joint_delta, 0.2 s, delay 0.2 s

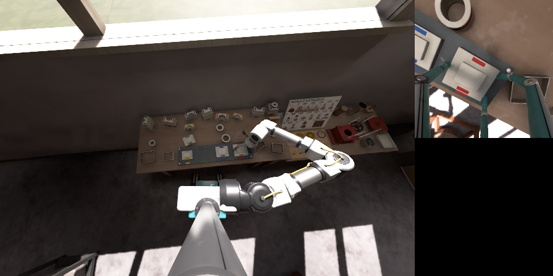R joints 95 74 -116 121 -99 71 -49, 349 -293 32, -3 2 -100, 11 -99 -2, 102, tips 0 -95 197, 33 21 200, -33 21 200. Torso joints 402. Base. Camera 44 -10 1061, 36 1 -93, 1 -100 -1

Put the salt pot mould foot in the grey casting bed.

R499503500512484496514485t500523506i490485497m510485497
